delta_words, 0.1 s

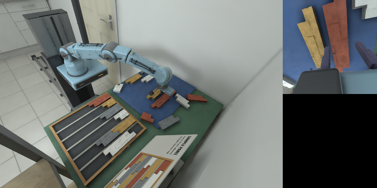R 190 640 602, 18 97 18, 73 -1 -68, 60. Camera 700, 5 74 67, 100 -7 0

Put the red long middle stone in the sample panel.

R right 1 down 6 away 1 tipaway 0
